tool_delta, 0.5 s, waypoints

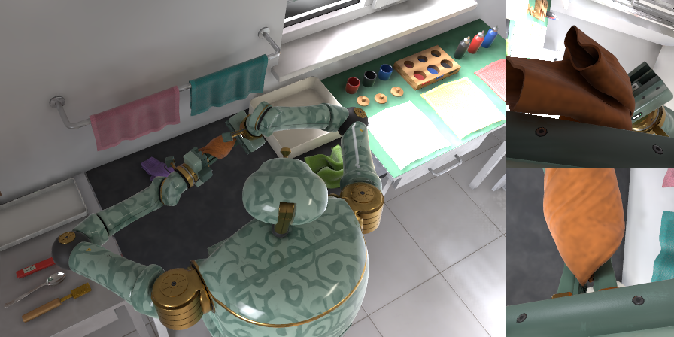R 5 1152 865, -43 86 27, -61 -50 62, 8. L -17 1143 836, 71 -5 70, -8 -100 2, 9. Base. Camera 1451, 5 83 56, 100 -6 0

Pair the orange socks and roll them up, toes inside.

R499500500500500500497 L500499489500500500501 B500500500
